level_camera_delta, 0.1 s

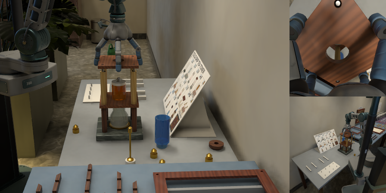R -103 432 1544, 0 100 0, 100 0 7, 153, tips 0 -86 158, 86 0 158, 0 86 158, -86 0 158. Base. Camera 1459, 0 35 94, 100 0 0

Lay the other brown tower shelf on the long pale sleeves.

R499504501500500500485t500518504i474498504m500474504r527498504 B500500500
